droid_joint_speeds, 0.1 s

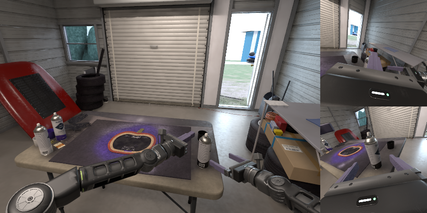R joints 53 54 65 93 0 6 -72, 749 -147 133, 78 57 -26, 59 -81 -1, 110. L joints 39 56 70 97 -7 -13 -62, 745 5 256, 81 -59 0, -59 -81 0, 0. Torso joints 536. Camera 65 18 672, 91 18 -38, 20 -98 0

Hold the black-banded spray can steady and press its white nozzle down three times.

done
